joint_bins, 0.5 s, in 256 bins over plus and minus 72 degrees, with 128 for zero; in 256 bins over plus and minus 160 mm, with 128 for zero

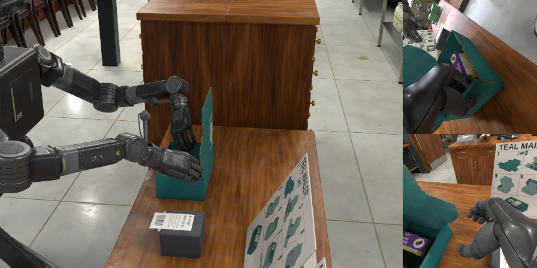R joints 88 47 -95 94 76 -29 69, 580 -100 179, 1 68 -74, 100 -1 0, 59, tips 15 10 125, 21 84 125, 3 84 125, -13 85 122, -27 87 109. L joints 40 37 -23 82 79 -84 -84, 528 255 64, 32 -2 -95, 7 100 0, 3, tips 15 -37 123, 21 -56 125, 3 -55 124, -12 -55 122, -28 -53 109. Torso joints 295. Base. Camera 827 -1425 929, -13 89 -43, 99 14 0

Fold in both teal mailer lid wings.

126 125 130 122 135 129 121 159 128 128 128 128 128 128 128 128 128 128 128 128 128 128 128 128 128 128 128 128 128 128 0 128 128 128 128 128 128 128 128 128 128 128 128 128 128 128 128 128 128 128
